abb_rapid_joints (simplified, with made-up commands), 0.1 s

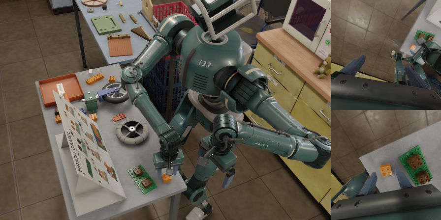R joints 79 -18 -102 70 -97 78 21, 352 182 46, 0 1 -100, 93 -36 0, 52. L joints 128 86 -107 123 104 -106 39, 322 372 278, 0 0 -100, 0 -100 0, 110. Torso joints 420. Base. Camera 811 729 1129, -43 -55 -71, -82 57 5
T_ROB_R: MoveAbsJ [79.3,-18.5,-102.3,69.8,-96.8,77.8,21.0], v10, fine, tool0;
T_ROB_R: g_MoveTo 51.8;
T_ROB_L: MoveAbsJ [128.4,85.7,-106.8,123.0,104.4,-106.3,39.0], v10, fine, tool0;
T_ROB_L: g_MoveTo 110.0;
Set_torso [420.1];
Set_base [0.0,0.0,0.0];

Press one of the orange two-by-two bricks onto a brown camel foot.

T_ROB_R: MoveAbsJ [77.7,-18.5,-103.8,69.0,-97.8,76.4,20.2], v100, fine, tool0;
